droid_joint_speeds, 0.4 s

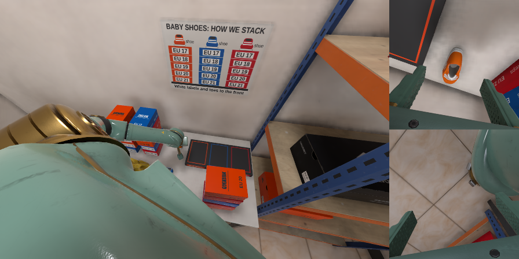R joints -11 19 -46 36 22 -15 36, 27 -310 561, 0 1 -100, 1 100 1, 110. L joints 11 56 -50 100 38 -74 115, 357 406 837, 32 28 -90, -68 73 -1, 76. Torso joints 473. Base. Head 41 50. Camera 88 49 1506, 48 42 -77, 65 -76 0

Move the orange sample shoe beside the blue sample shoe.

[0.01, 0.00, -0.01, 0.00, 0.01, 0.00, 0.00, 0.00, 0.05, -0.04, -0.01, -0.14, 0.01, 0.09, -0.10, 0.31, 0.000, 0.000, 0.000, 0.000, 0.00, 0.00]
